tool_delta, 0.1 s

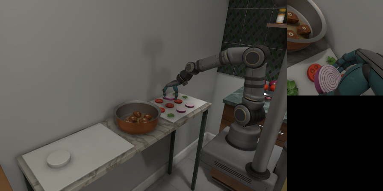R 169 472 1085, -1 100 1, -87 -2 49, 55, tips 12 5 105, 17 73 105, 3 72 105. Base. Camera 586, 1 40 92, 100 -2 0

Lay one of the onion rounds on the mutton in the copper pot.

R555525501500500493485t500503500i501497500m500499500 B500500500
